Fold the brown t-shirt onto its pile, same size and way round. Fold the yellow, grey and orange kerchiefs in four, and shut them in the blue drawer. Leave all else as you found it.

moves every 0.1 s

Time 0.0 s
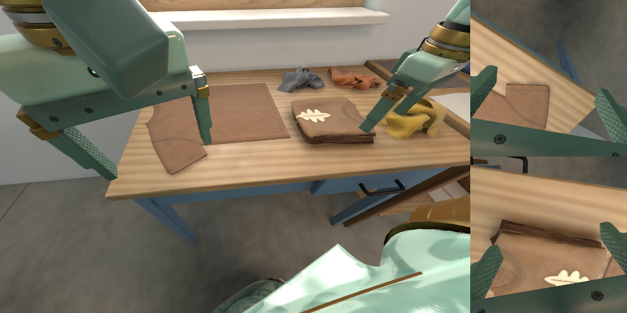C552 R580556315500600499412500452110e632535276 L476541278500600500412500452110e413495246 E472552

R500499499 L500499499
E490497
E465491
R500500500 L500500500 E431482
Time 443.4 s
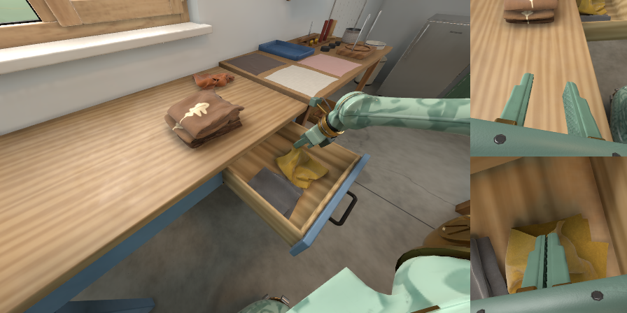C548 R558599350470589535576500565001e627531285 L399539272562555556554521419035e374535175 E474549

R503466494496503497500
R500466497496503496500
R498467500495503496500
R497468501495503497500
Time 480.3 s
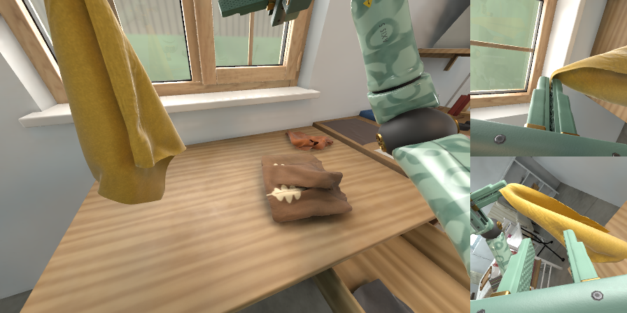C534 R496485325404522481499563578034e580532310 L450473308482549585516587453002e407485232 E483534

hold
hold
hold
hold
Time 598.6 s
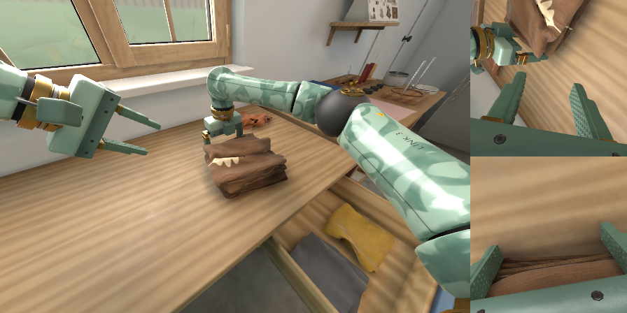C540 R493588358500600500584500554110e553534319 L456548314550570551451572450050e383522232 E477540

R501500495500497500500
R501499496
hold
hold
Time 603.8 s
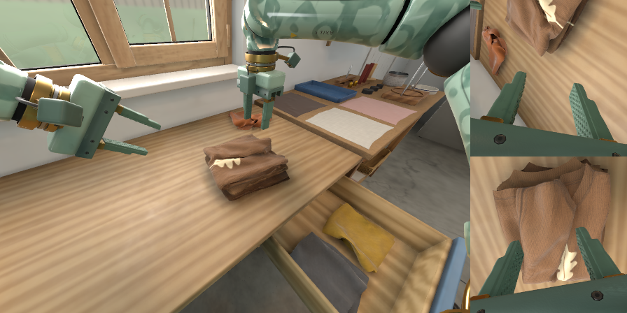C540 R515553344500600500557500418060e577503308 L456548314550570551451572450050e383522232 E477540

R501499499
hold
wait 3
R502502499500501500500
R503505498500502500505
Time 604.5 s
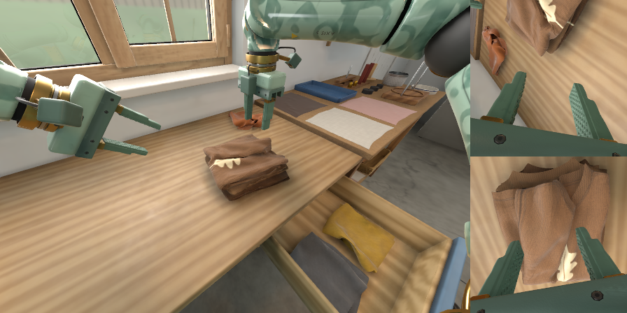C540 R516553344500600500556500417060e577503308 L456548314550570551451572450050e383522232 E477540

R505509497500502500500
R506512497500502500505
R507515497500503500500
R507518497500503500505
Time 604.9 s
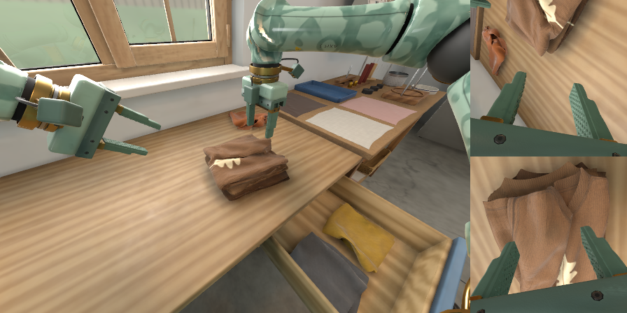C540 R518559343500600500553500415075e580505308 L456548314550570551451572450050e383522232 E477540

R506519497500504500500
R504518497500504500500
R502518498
R501518498
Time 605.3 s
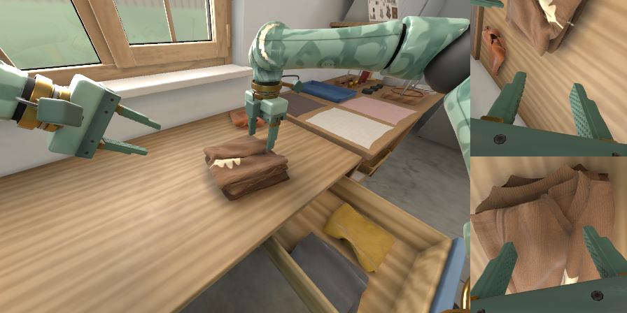C540 R520567343500600500549500413075e583509309 L456548314550570551451572450050e383522232 E477540

R501517499
R501515499
R500511499
R500508499
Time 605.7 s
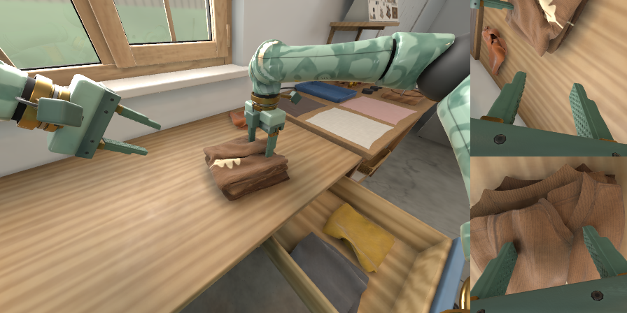C540 R520573342500600500549500413075e584513310 L456548314550570551451571450050e383522232 E477540

hold
hold
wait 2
R500500500
R500501500
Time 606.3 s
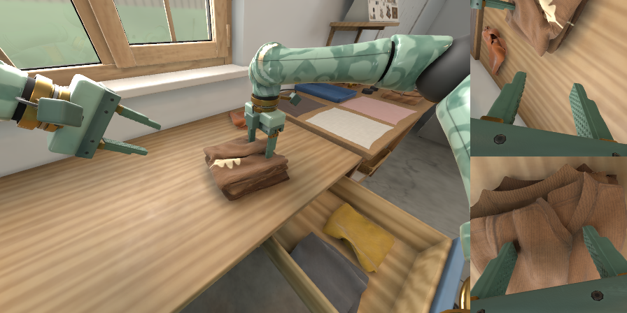C540 R520574342500600500549500413075e584513311 L456548314550570551451572450050e383522232 E477540

R500501499
R500501499
R501501499
R501502499
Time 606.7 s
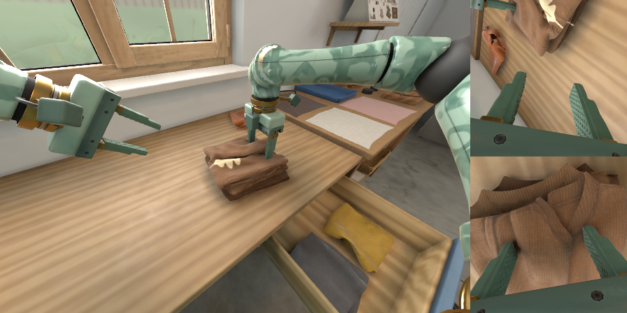C540 R520575342500600500549500413075e584514311 L456548314550570551451572450050e383522232 E477540

R500502499
R500501500
R500501500
hold
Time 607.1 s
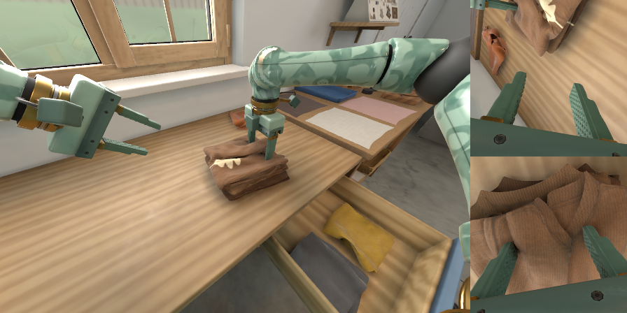C540 R520576342500600500549500413075e584514311 L456548314550570551451572450050e383522232 E477540

R500501499
R500501499500500500506
R500502500
R499502501500500500510
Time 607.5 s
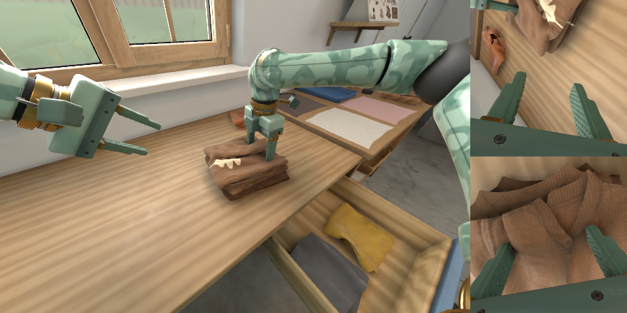C540 R520576342500600500549500413081e584514311 L456548314550570551451572450050e383522232 E477540

R499501502
R499501503500500500506
R498501503
R498502503500500500506
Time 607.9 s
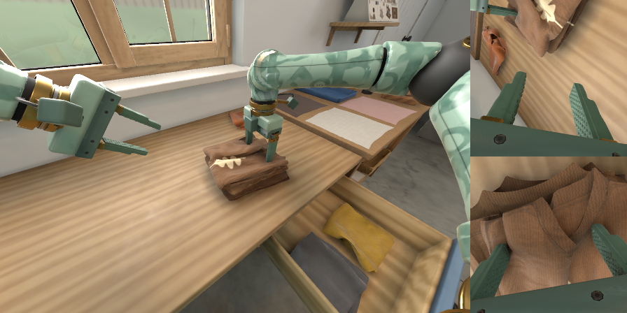C540 R519577344500600500549500413093e583515312 L456548314550570551451572450050e383522232 E477540

R498502503
R498501502500500500505
R498500502
R499499503500500500506
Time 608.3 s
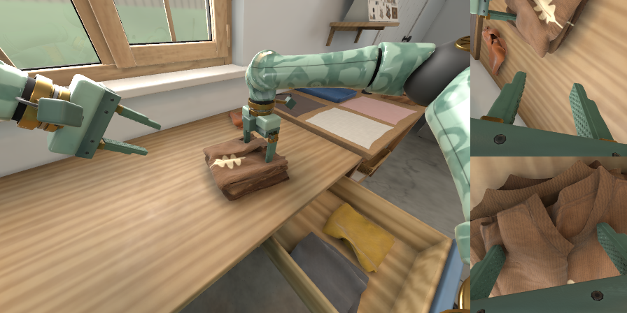C540 R518577345500600500549500413103e581515312 L456548314550570551451572450050e383522232 E477540

R499499503
R498500503
hold
hold
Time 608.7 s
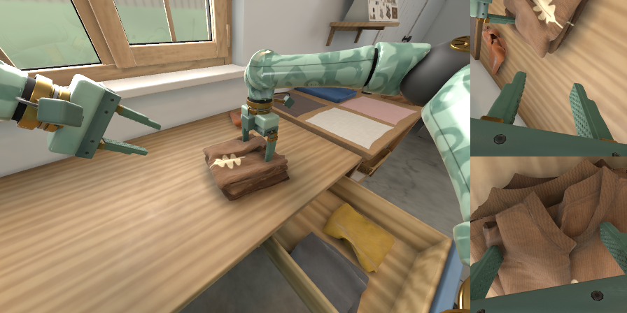C540 R518577346500600500549499413109e580515313 L456548314550570551451572450050e383522232 E477540

hold
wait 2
R500496500
R500492500
R500486500
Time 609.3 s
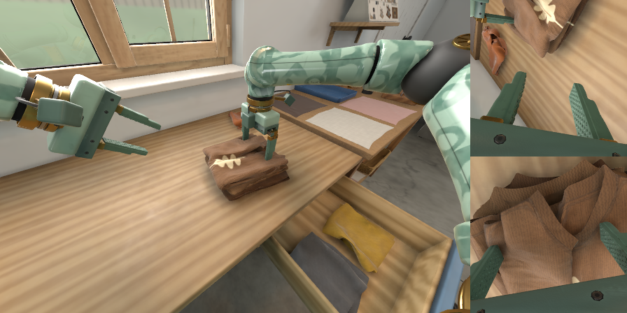C540 R518575346500600500549500413109e580515312 L456548314550570551451572450050e383522232 E477540

R500482499
R500480499
R500480499501500500492
R499481499
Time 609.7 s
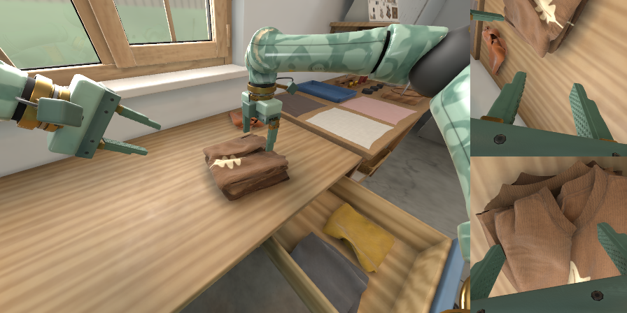C540 R518567346500600500549500413101e580511311 L456548314550570551451572450050e383522232 E477540

R497483497500500500487
R492485495
R488487492500500500490
R484488489
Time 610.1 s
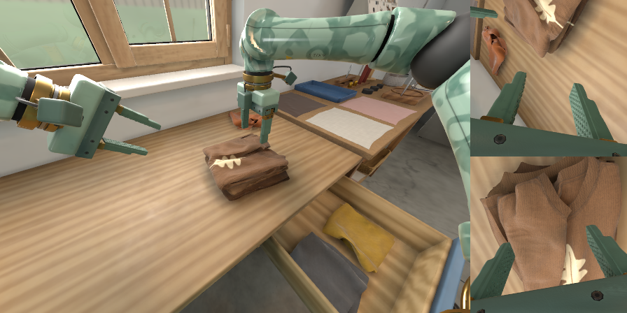C540 R514561344500600500549500413081e577508310 L456548314550570551451571450050e383522232 E477540

R481489487500500500492
R480492487
R481494488500500500497
R485496490
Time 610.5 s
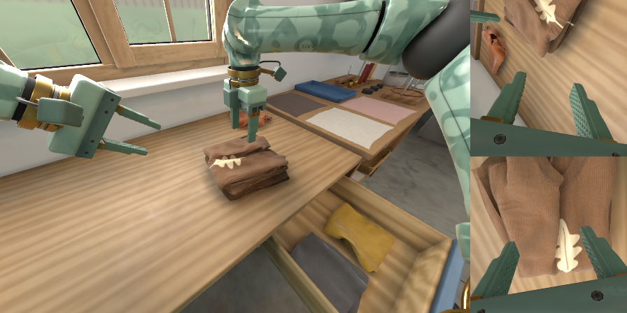C540 R506558339500600500549500413070e571504310 L456548314550570551451571450050e383522232 E477540

R489497493
R494499496
R498499498
hold
hold
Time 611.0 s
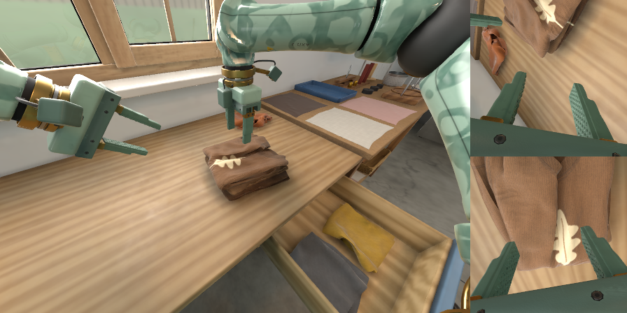C540 R503558338500600500549500413070e569504310 L456548314550570551451571450050e383522232 E477540

R498500498
R494501497
R490502495
R487503493e489496499
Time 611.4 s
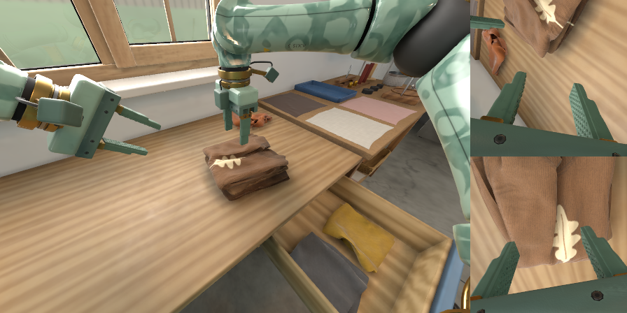C540 R501558337500600500549500413070e567504310 L456548314550570551451571450050e383522232 E477540

R485505492
R484507492500501500500
R486509493
R489510495
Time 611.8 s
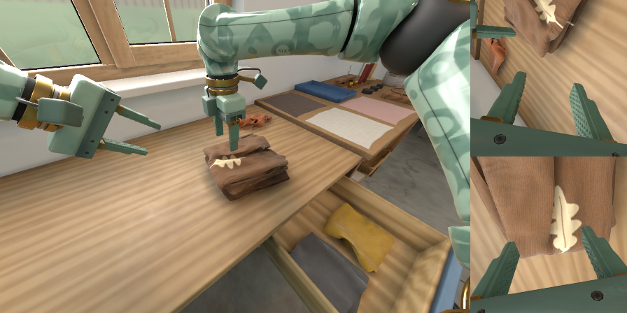C540 R494561334500600500549500413070e562503310 L456548314550570551451571450050e383522232 E477540

R492510496
R493511496
R495513497
R496516498
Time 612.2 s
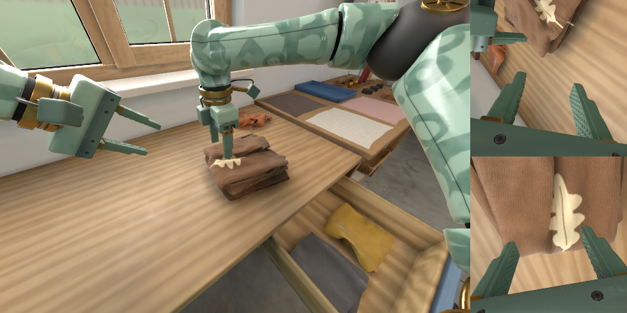C540 R491566332500600500549500413070e559506311 L456548314550570551451572450050e383522232 E477540

R498516499
R499514499
R499511499
R500508499
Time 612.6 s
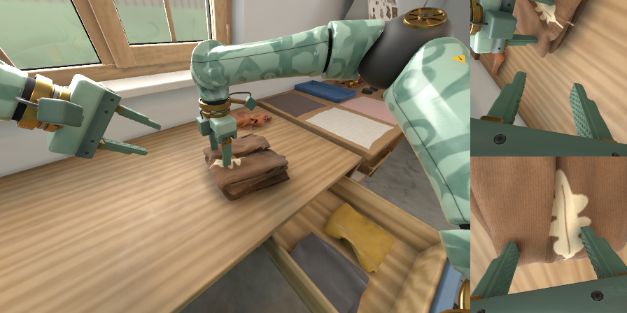C540 R491573332500600500549500413070e559509313 L456548314550570551451571450050e383522232 E477540

R500504499500500501500
hold
hold
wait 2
R500500500
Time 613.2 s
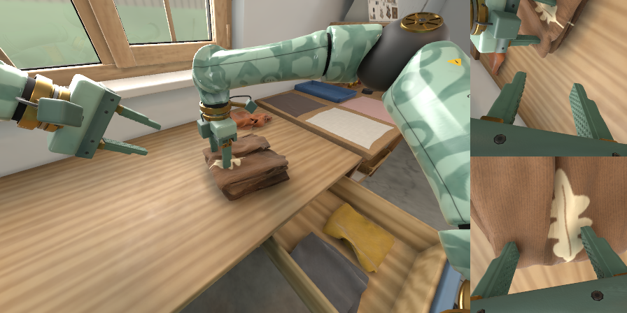C540 R490574332500600500549500413070e559510313 L456548314550570551451572450050e383522232 E477540

R500501500
R500502499
hold
R501501499
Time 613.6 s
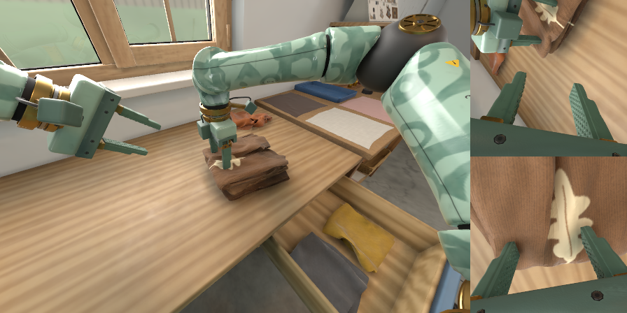C540 R490575332500600500549500413070e559510313 L456548314550570551451572450050e383522232 E477540

R501502500
hold
R500501500
R500501499
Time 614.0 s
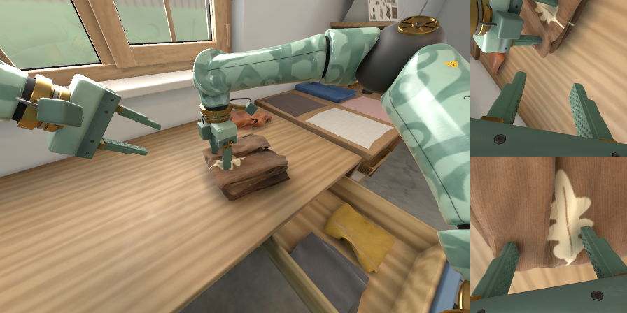C540 R491575332500600500549500413070e559510314 L456548314550570551451572450050e383522232 E477540

R500502499
R500502499
R500502499500500500507
R501502498
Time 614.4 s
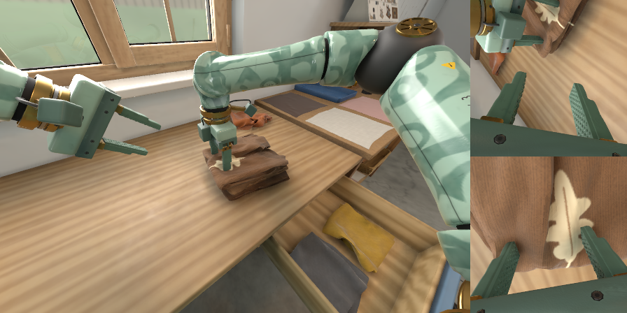C540 R490576332500600500549500413075e559511314 L456548314550570551451572450050e383522232 E477540

R502502498500500500508
R502501497
R502501497500500500506
R502501497
